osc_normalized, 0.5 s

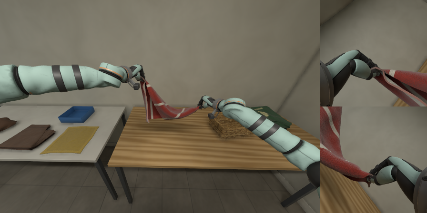R 638 -235 408, 55 19 -82, 77 26 58, 0, tips 14 32 105, 19 43 106, 3 36 104. L 632 85 574, 65 -23 -72, -67 28 -69, 0, tips 12 -32 104, 18 -39 105, 4 -40 106. Base. Head 0 30. Camera 94 -1 734, 86 0 -52, 0 -100 0

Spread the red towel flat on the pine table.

[-0.004, -0.001, -0.040, -0.001, 0.011, 0.009, 1.00, 0.000, 0.000, 0.000, 0.000, 0.000, 0.000, 0.000, 0.000, 0.000, -0.006, 0.007, 0.053, -0.019, 0.034, 0.009, 1.00, 0.000, 0.000, 0.000, 0.000, 0.000, 0.000, 0.000, 0.000, 0.000, 0.000, 0.000, 0.000, 0.000, 0.000]
